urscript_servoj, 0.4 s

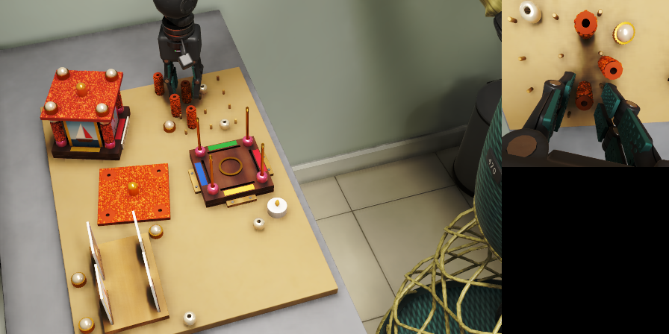R joints 132 52 30 104 -70 -61 -46, 713 -410 69, -1 0 -100, 99 -17 -1, 38. Torso joints 596. Camera 691 693 1077, -7 -64 -76, -99 11 0
servoj([2.2955, 0.9063, 0.5167, 1.8230, -1.2188, -1.0715, -0.8086])
rq_move(168)
set_torso([0.596])

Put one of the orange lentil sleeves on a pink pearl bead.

servoj([2.2907, 0.9052, 0.5139, 1.8251, -1.2236, -1.0612, -0.8051])
